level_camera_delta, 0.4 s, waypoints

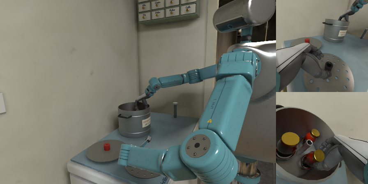R 11 357 1117, 0 100 0, -80 0 60, 55, tips 15 11 124, 24 81 126, 6 82 126. L -1 441 689, 53 69 49, 68 0 -74, 58, tips 15 -10 125, 21 -83 125, 5 -83 125. Base. Camera 504, -1 19 98, 100 4 0

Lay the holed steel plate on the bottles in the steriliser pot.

R508413506500498500499t500501500i500500500m500500500 L514522515500500500499t500500500i500501500m500501500 B500500500
